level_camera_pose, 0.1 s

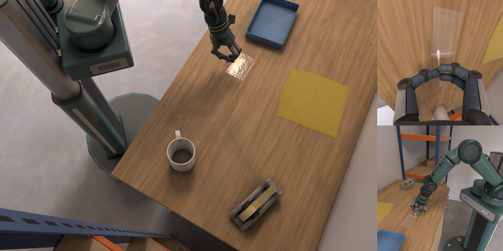R 108 794 553, 30 92 -25, 85 -37 -38, 0, tips 0 -7 107, 10 5 108, -10 5 108. Camera 853, -3 93 37, 100 3 0
R527699388530592475585463462000t500500500i500500500m500500500

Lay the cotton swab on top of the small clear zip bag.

R535703390517598487584479449000t500502499i500498499m500498499
